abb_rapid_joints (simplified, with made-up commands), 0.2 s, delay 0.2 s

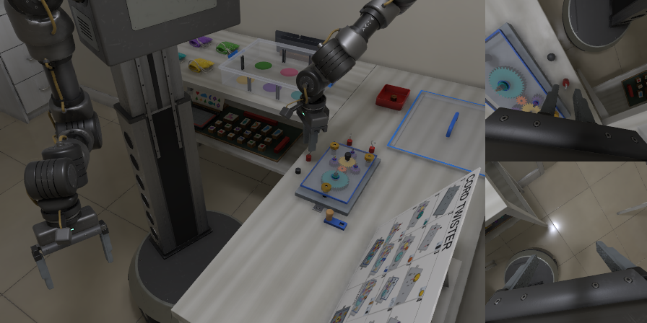R joints -12 -2 23 127 7 -99 -29, 333 -403 95, 23 -12 -97, -1 -99 12, 110. L joints 70 41 -124 124 -56 -37 -126, 299 278 63, 0 0 -100, -93 37 0, 28. Torso joints 868. Base. Camera 954 -413 789, -63 44 -64, 60 80 -4
T_ROB_R: MoveAbsJ [-12.5,-2.1,22.8,126.6,7.3,-99.4,-29.4], v10, fine, tool0;
T_ROB_R: g_MoveTo 110.0;
T_ROB_L: MoveAbsJ [70.3,41.0,-123.5,123.8,-56.3,-37.1,-125.8], v10, fine, tool0;
T_ROB_L: g_MoveTo 28.3;
Set_torso [867.9];
Set_base [0.0,0.0,0.0];

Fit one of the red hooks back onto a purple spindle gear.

T_ROB_R: MoveAbsJ [-12.4,-2.2,22.9,126.7,7.4,-99.4,-29.6], v10, fine, tool0;
T_ROB_L: MoveAbsJ [66.4,40.8,-123.1,118.7,-52.2,-37.6,-131.5], v150, fine, tool0;
